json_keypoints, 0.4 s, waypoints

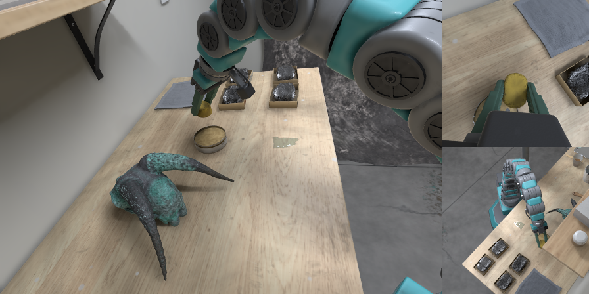R 650 76 878, 58 6 -81, 9 -100 0, 33. Camera 186 326 1172, 66 -40 -64, -63 -76 -17
{"arm": {"points": [581.0, 69.0, 975.6, 648.0, 101.8, 878.0, 652.9, 49.5, 877.9]}}

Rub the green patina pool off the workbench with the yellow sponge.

{"arm": {"points": [485.4, 44.9, 973.9, 553.9, 71.1, 875.5, 554.1, 19.4, 875.5]}}
